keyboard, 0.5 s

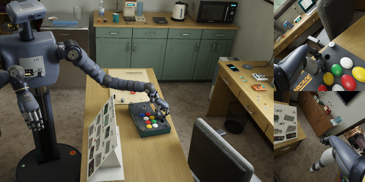R -404 776 884, 0 100 0, 63 -1 -78, 96, tips 15 -12 123, 21 106 124, 4 106 125, -13 107 122, -28 104 102. L 233 1063 1309, -3 99 -10, -100 -3 2, 21, tips 13 -23 125, 23 -59 125, 6 -60 124, -10 -42 56, -22 -41 51. Base. Camera 1130, 4 55 83, 100 -7 0

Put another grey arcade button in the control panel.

L> a6 r1 w3 i1 x15 middle 0 2 -1 ring -1 -1 -1
